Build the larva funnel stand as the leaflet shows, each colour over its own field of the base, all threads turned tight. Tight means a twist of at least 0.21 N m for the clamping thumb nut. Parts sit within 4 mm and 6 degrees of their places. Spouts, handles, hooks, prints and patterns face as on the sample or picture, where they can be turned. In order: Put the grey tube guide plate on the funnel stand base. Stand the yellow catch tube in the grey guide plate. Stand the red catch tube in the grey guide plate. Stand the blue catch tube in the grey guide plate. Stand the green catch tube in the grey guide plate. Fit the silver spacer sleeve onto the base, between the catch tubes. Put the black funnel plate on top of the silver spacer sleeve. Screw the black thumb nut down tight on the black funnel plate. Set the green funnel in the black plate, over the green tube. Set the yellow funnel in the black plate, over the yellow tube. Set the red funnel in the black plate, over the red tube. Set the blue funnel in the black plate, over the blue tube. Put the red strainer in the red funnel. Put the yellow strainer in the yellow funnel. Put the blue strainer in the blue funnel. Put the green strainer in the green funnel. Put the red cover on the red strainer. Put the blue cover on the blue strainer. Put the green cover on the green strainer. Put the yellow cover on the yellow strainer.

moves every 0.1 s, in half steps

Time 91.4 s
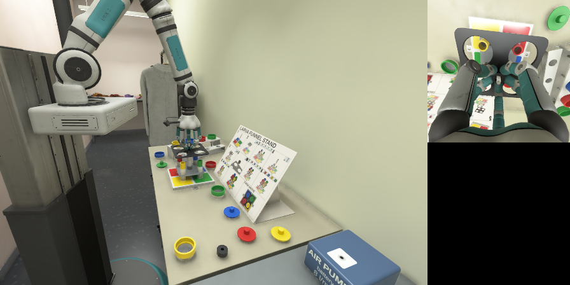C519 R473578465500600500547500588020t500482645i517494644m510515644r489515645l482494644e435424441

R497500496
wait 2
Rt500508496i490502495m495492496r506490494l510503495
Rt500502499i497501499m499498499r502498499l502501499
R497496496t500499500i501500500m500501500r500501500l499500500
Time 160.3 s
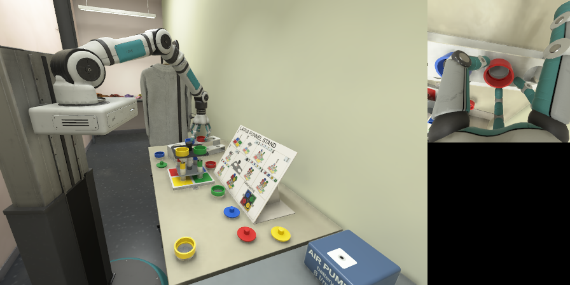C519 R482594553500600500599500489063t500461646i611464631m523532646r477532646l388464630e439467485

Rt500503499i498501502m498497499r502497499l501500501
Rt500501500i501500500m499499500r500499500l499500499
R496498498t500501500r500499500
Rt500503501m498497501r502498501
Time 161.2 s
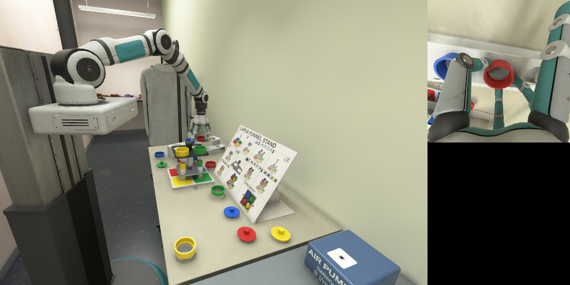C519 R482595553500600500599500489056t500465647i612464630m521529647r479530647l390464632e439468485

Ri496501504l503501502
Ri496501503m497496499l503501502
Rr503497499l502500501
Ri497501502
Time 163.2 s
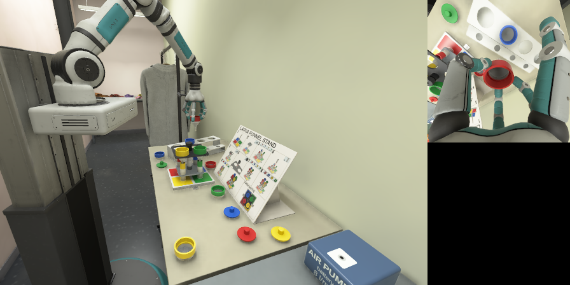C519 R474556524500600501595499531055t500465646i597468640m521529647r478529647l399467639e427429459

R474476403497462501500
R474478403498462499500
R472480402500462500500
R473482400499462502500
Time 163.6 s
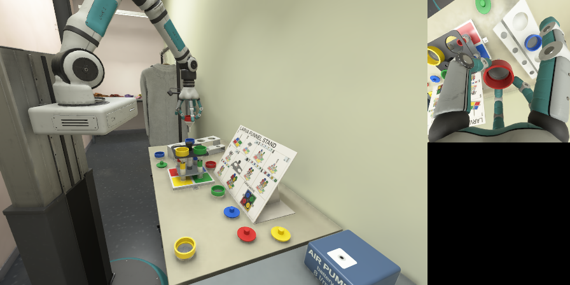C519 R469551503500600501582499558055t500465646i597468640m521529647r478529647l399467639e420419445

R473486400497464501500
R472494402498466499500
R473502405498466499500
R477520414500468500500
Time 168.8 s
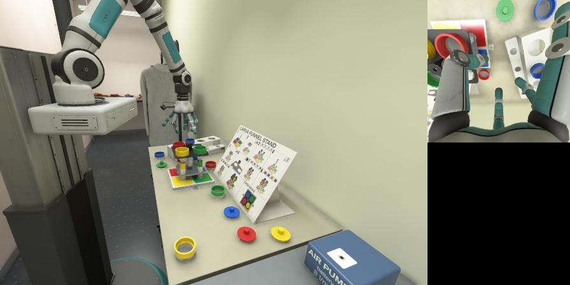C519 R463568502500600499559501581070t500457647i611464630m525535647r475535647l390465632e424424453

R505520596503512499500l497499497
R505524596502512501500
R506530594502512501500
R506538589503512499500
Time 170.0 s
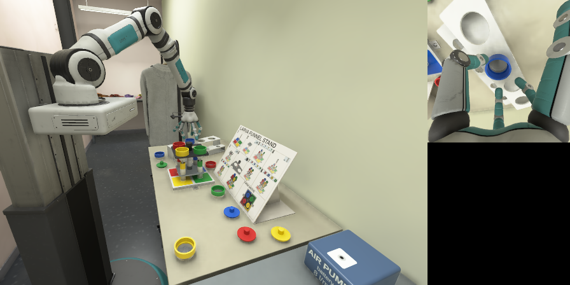C519 R465588539500600500572500569070t500457647i612463629m525535647r475535647l387464629e431449479

hold
hold
R497502496
R497504496
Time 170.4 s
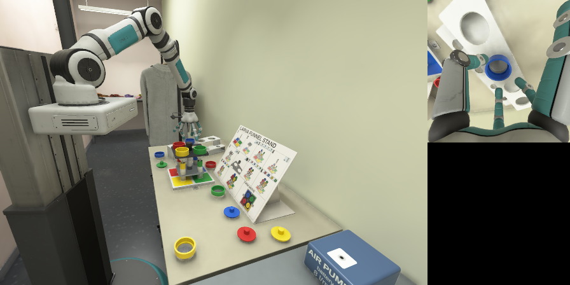C519 R465589539500600500572500569070t500457647i612463629m525535647r475535647l387464629e431450479

R497512496
R497518496t500502500m499499500r501498500
R497522496
R497520496t500505499i498501502m498497499r503496499l503501502
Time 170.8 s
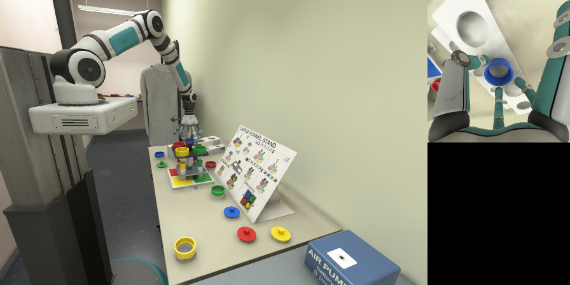C519 R465593539500600500572500569067t500459647i612463629m525534647r476533647l388464629e432452481

R498514499t500502500i501500500m499499500r501499500l500499500
R498508499t500501500r500499500l499499499
Rt500504499i498501502m498497499r502497499l501500501
Rt500501500i499500500m500499500r500499500l500501500
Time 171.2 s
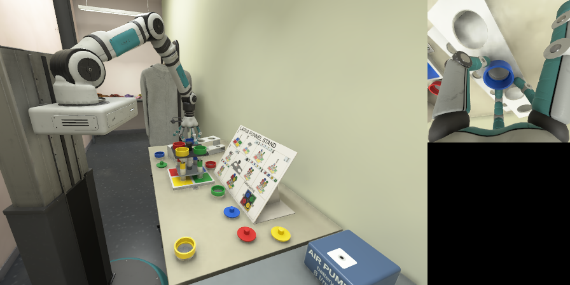C519 R465595539500600500572500569060t500463646i612464630m523532646r478531646l390464632e432454482

Rt500501500m500499500r501499500l499500499
Rt500503500i497501503m498498500r502497500l499500499
Rt500502500i502500499m499499500r501498500l497499497
Rt500504500m498497500r503496500
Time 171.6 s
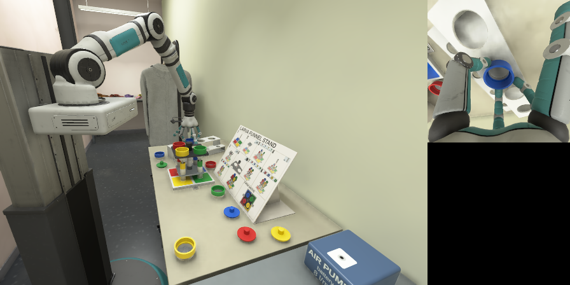C519 R465595539500600500572500569057t500464646i612464630m522531646r478530646l391465633e432454482

Rt500499500r500501500
Rm498497501
Rt500501500m500501501r500499500
Rt500505499i498500502m499498499r503496499l498499498
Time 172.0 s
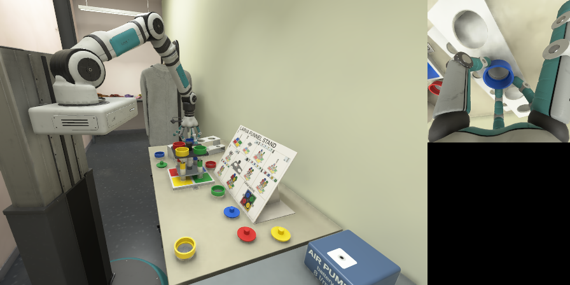C519 R465595539500600500572500569057t500464647i613463629m521529647r479530647l391465632e432454482

Rt500506499i495501504m499498499r503495499l501500501
Ri494502505m498497499l503501502
Ri494502505l503501502
Ri494502505l503501502
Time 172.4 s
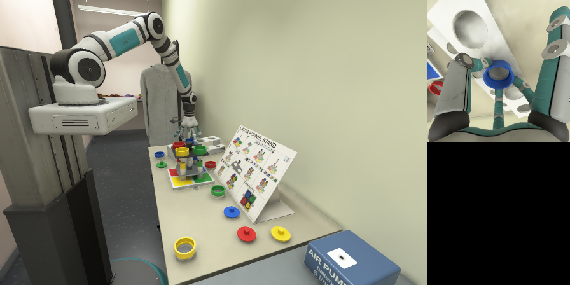C519 R465595539500600500572500569055t500465647i606465635m521529646r479529647l394466635e432454482

Ri494502505m498498499l506502504
hold
R499494497l506502504
R499488497
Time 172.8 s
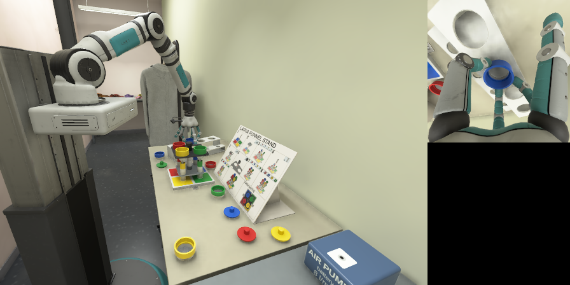C519 R465594539500600500572500569055t500465647i602467639m521529646r479529647l400468639e432454481

R499474497
R497460496
R497440496
R497422496500502500500
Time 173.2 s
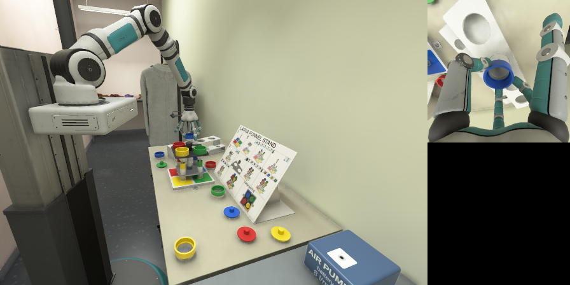C519 R465584539500600500572500569055t500465647i601467639m521529646r479529647l402468640e430448478

R500410491500508500500
R502408481498514499500
R507414463498522499500
R510428443500526500500
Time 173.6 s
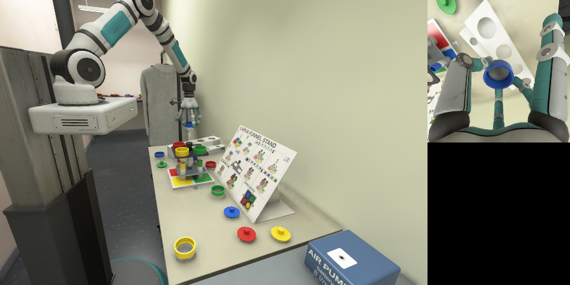C519 R466565533500600500581500559055t500465647i601467639m521529646r479529647l402468640e426436469

R515444423500530500500
R519456411499534502500
R521466406499536502500t500505498m498499499r504496498l501500501
R520472403500536500500
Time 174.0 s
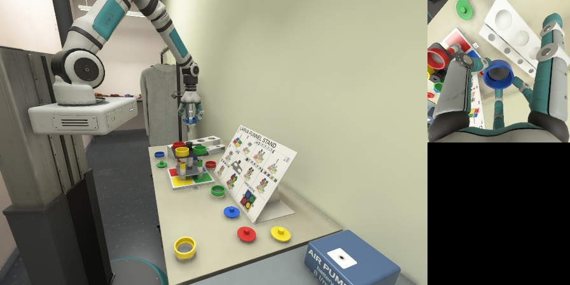C519 R471556514500600501593500536055t500465646i601467639m521529646r480529647l402468640e425426456

R520478403498534499500
R521482401498534499500
R521486401498534499500
R518490402500534500500
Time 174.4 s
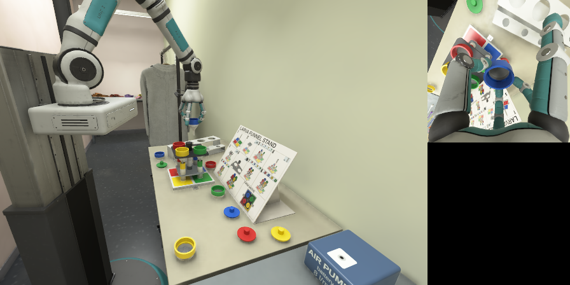C519 R476553493500600500599500511055t500466646i601467639m521530646r480530647l402468641e423419444

R519506411500532500500
R515524423498528499500
R509546449498520499500
R504560473500514500500
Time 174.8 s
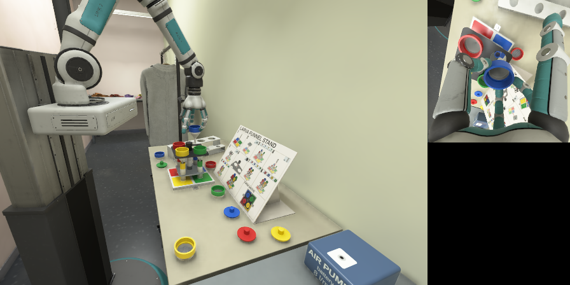C519 R479560479500600500600500492055t500466646i601467639m521530646r480530647l402468641e426419439

R502556487500508500500
R499542493498504499500
R497524496
R496510498
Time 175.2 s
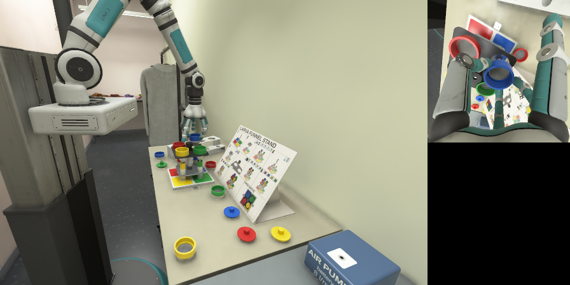C519 R479569478500600500599500488055t500466646i601467639m521530646r480530647l402468641e432423443

R498502499
R498502499
hold
hold
hold
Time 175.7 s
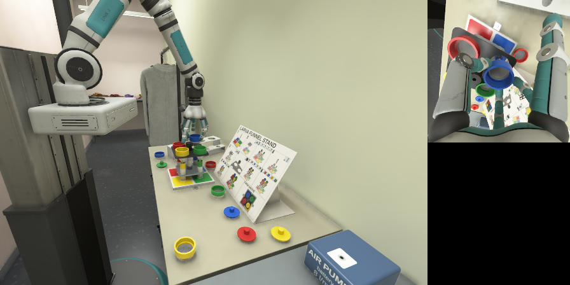C519 R479570478500600500599500488055t500466646i601467639m521530646r480530647l402468641e432423443

hold
R497502496
R497508496
R497510496
R499508497
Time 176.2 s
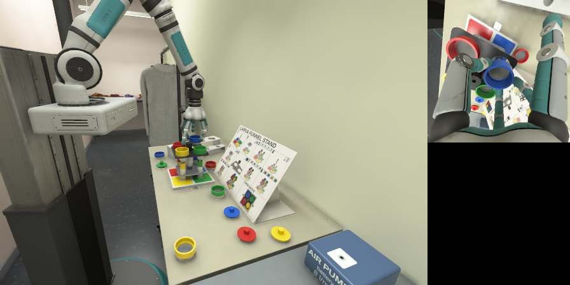C519 R479571478500600500599500489055t500466646i601467639m521530646r480530647l402468641e433424444

R499508497
R498508499
R496508498
R496506498
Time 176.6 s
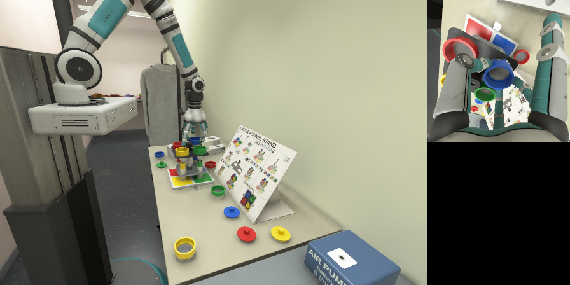C519 R479574478500600500599500488055t500466646i601467639m521530646r480530647l402468641e434425445

R499506497i501500499m498498500r503494499
R499508497
R499508497i499500500r503494498
R498508499i498501501
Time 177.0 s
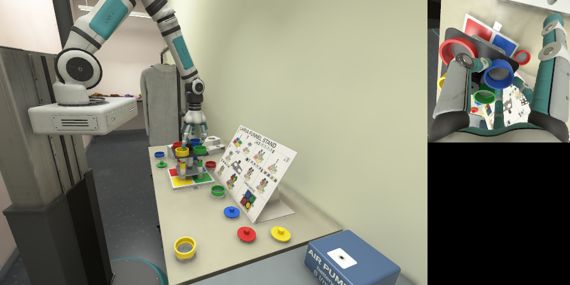C519 R479576478500600500599500489055t500465646i601467638m521530647r479529647l402468641e436426446

R498508499i497501502
R497508496
R497506496
R499504497
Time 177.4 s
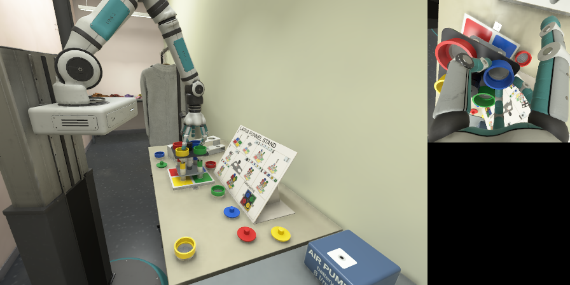C519 R479578478500600500599500489055t500465646i599468640m521529647r480529647l402468641e437427447

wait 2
R498498499i499500500r503496498
Rt500502500m499499500r501498500
R497496496t500499500i501500500m500501500r500499500
R497496496i501500500r499500500
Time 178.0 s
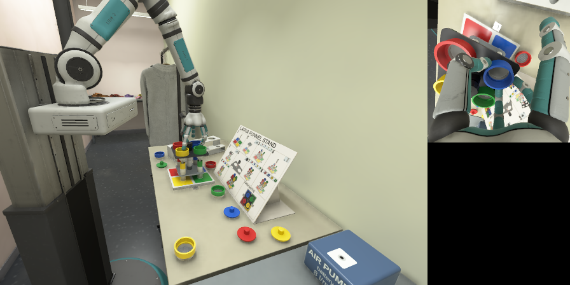C519 R479578478500600500599500489056t500464647i598468640m521530647r479530647l402468641e437427447

R497496496t500499500m501501500r500501500
R498490499t500499500m501501500r500501500
R498474499t500498500m502502500r499502500
R500458500500504500500t500499500m501501500r499501500
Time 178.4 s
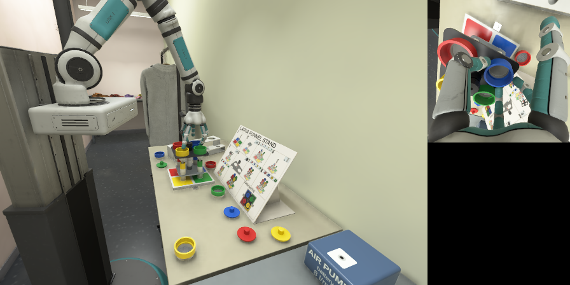C519 R479575478500600500599500489059t500463647i599468641m522531647r478531647l402468641e435426446

R508446506500512500500t500496500i505498496m502503500r497503500l494498496
R522440519500520500500t500493500i510497493m504505500r496505500l490497493
R542450538500530500500t500490500i511496492m506507500r494508500l489497492
R559466553500538500500t500492500i508497493m505507500l491497493
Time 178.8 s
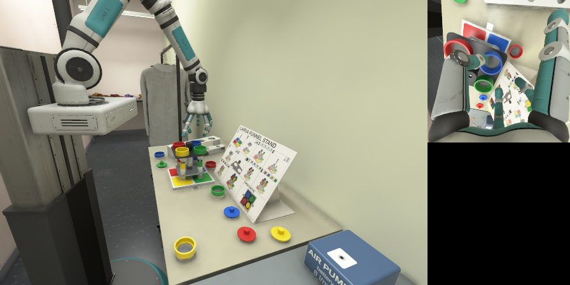C519 R484564483500600500596500474073t500455647i608465634m526536647r474536647l394465635e432423443

R569482564500542500500t500495500i504498496l494498495
R569496569502544501500i504499496
R555518560503544499500i503499498l498499498
R539538548501546498500
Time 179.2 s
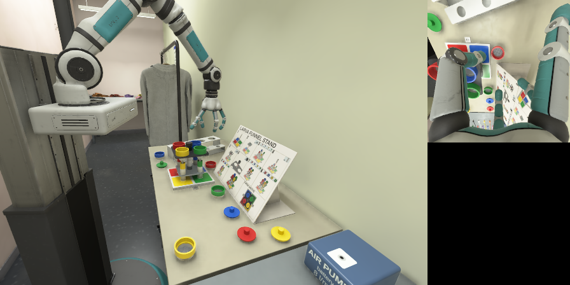C519 R499564497499600500583500443082t500451647i609464632m529540647r471540647l388464630e440431451

R520564532501546498500i503499497l499500499
R506586516501546498500
R498598504501544498500
R498598499501542498500
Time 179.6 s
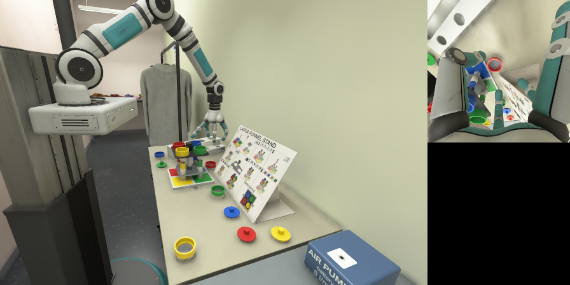C519 R502581503500600499558500418083t500450647i612463630m529540647r471540647l388464629e448443459

R496594498501538498500
R496584498503530499500
R497566496503522499500
R499546497501514498500
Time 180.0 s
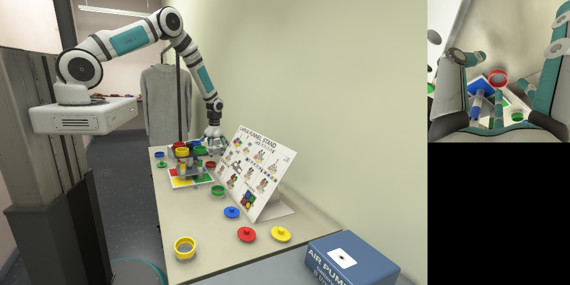C519 R502600503500600500537500407083t500450647i612463630m529540647r471540647l387464629e454455464

R499526497500508500500
R498512499
R496504498
R496500498
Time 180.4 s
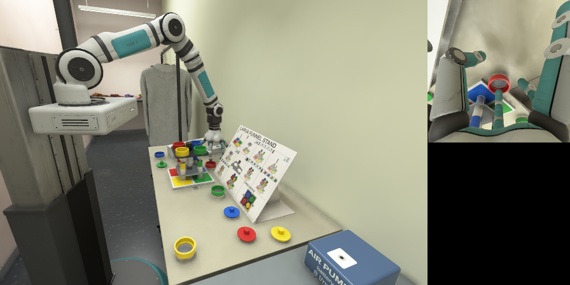C519 R502605503500600500533500406083t500450647i612463630m529540647r471540647l387464629e456459465

R499498497
R499498497
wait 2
R499500497
R499504497
R499512497
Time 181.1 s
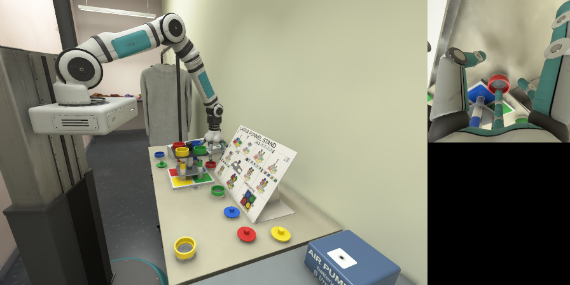C519 R502605503500600500533500406083t500450647i612463630m529540647r471540647l387464629e456459465

R499520497
R499524497
R500524500
R502518505
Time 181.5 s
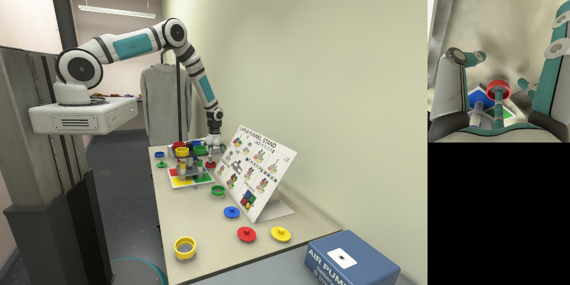C519 R502610502500600500533500406083t500450647i612463630m529540647r471540647l387464629e457464466

R504512511
R507506517
R507502521
R508498524
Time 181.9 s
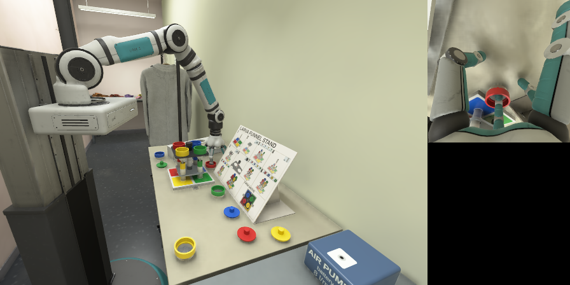C519 R504613506500600500533500406083t500450647i612463630m529540647r471540647l387464629e458467468

R509496522
R508496520
R507498517
R506498512
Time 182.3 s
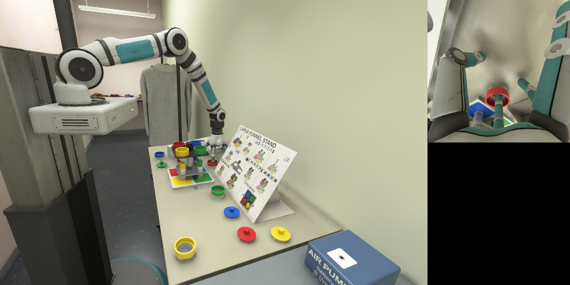C519 R506613511500600500533500406083t500450647i612463630m529540647r471540647l387464629e458470470

R502498505
R499498502
hold
hold
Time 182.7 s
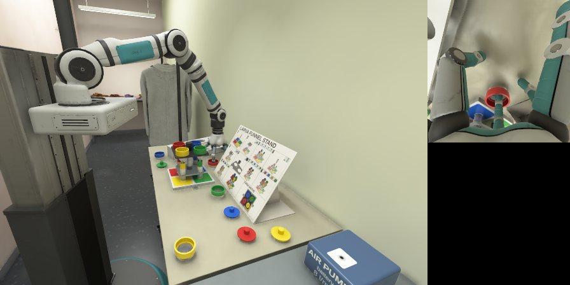C519 R507613513500600500533500406083t500450647i612463630m529540647r471540647l387464629e458471470

hold
R499494497
R499490497
R499478497
R497466496
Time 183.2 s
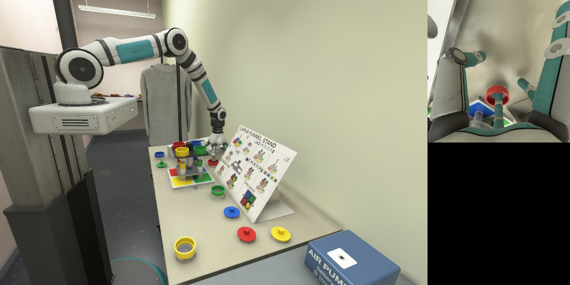C519 R507611512500600500533500406083t500450647i612463630m529540647r471540647l387464629e457469470

R495452491
R492444480
R487448463
R481464447
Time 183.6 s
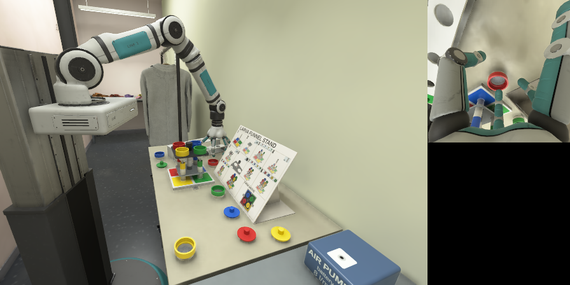C519 R505600508500600500533500406083t500450647i612463630m529540647r471540647l387464629e455459466

R481488444
R482510449t500502500m499498500r501498500
R488524465t500505500m497495500r503495500
R494526481t500505500
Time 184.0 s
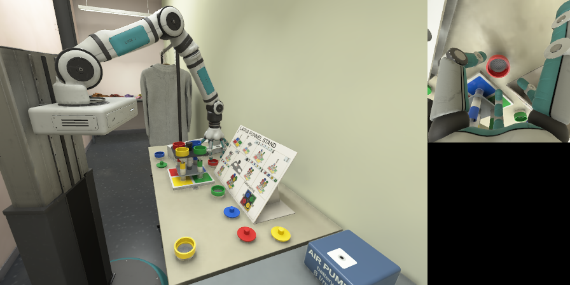C519 R502601499500600500533500406081t500451647i612463630m529540647r472539647l387464629e455455462

R495518491t500501499m499499499r501498499
R497508496t500505499i499501501m497496499r503496499l502500502
R497502496t500502500i501500499m499498500r501499500l500499500
R497500496t500502500i501500500m498498500r502498500l501500500
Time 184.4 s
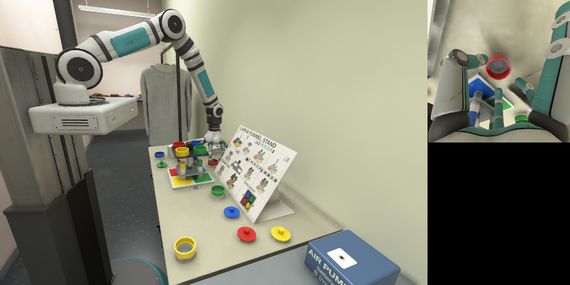C519 R502604497500600500533500406069t500457646i612464630m525535646r475534646l388463630e456457462

Rm500500501r500501500l499500499
Rl499500499
hold
Rm500500499
R498498499
R498500499i502499498
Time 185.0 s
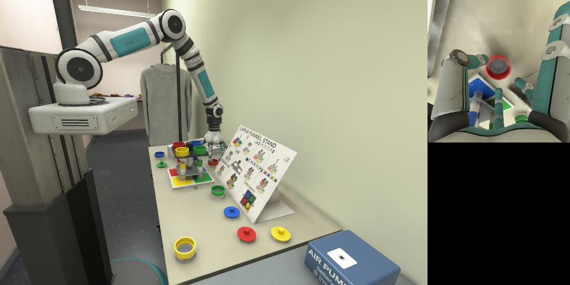C519 R502605497500600500533500406069t500457646i611464631m525534646r475535647l387463629e456457462

R498504499
R498512499
R497520501m500499500r501499500
R497522501501500498500t500501500r500499500
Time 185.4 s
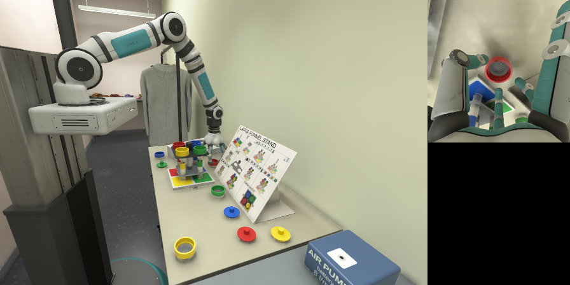C519 R502608497499600500533500406069t500457646i613463629m525535646r475535647l387463629e457459463

R498520499t500503500i498501501m498498500r502497500l502501502
R498514499t500500501i499500500m500500501r500499500l500501500
R498506499t500502500m498498500r501498500l499500500
Rt500503499i500500501r502497499l501500501
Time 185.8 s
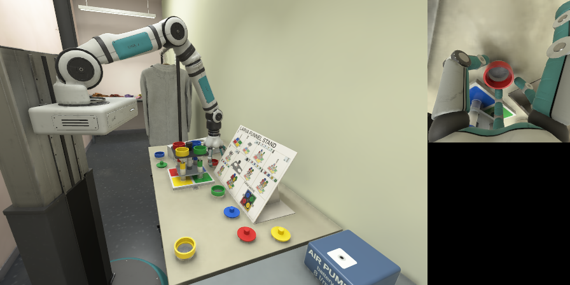C519 R502611498500600500533500406066t500459647i612464629m524533647r476533647l387464629e458462464

Rt500501500i501500500m499499500r501499500l500499500
R499498497t500501500m499499500r501499500l501500500
Rt500503499i496501503m498497499r502498499l501500501
Rt500502500i500500499m499498500r501498500l499500499
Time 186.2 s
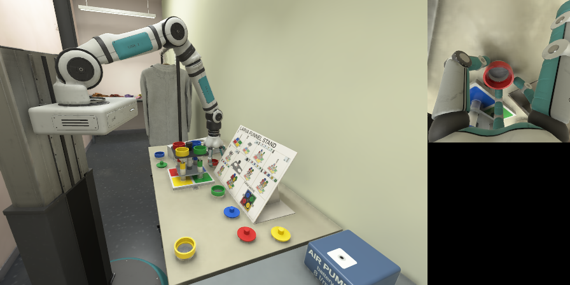C519 R502611498500600500533500406062t500461646i613463629m523532646r477531646l389464630e458462464

Rt500503501i501500499m498497501r502497501
Rt500503501m498497501l499500499
Rt500504500m497496500r503497500
Rt500499500m498498500r500500499
Rt500504499i499500501m498497499r502497499l499500499
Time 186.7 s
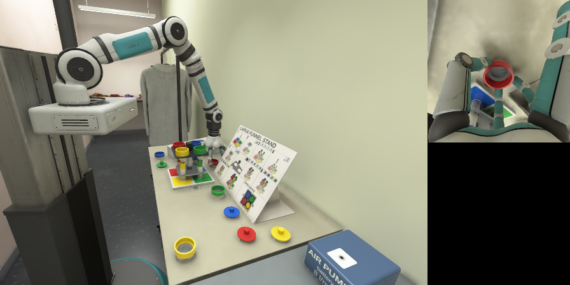C519 R502611498500600500533500406056t500463647i613464629m521529647r479529647l389464631e458462464

Rt500506498i494502505m497497498r503496498l502501501
Rr503496499l504501503
Ri494502505m498496499l503501503
Ri494502505m498496499l501500501
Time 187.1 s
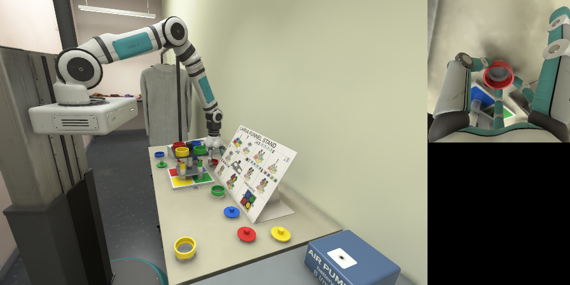C519 R502611498500600500533500406055t500465647i606466635m521528647r479529647l395466637e458462464

Ri494502505
Ri494502504
R498494499
R498488499
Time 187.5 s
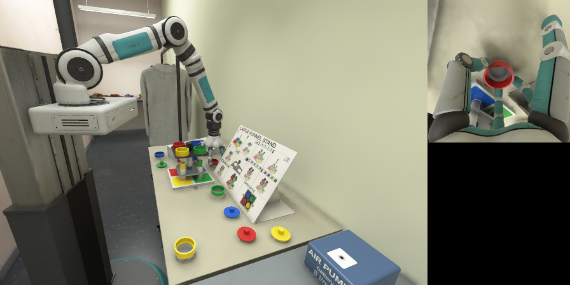C519 R502611498500600500533500406055t500465647i599468639m521528647r479529647l395466636e458462464

R497474496500498500500i498501501l501500501
R497458496500496500500
R498438499500492500500
R498420499500486500500
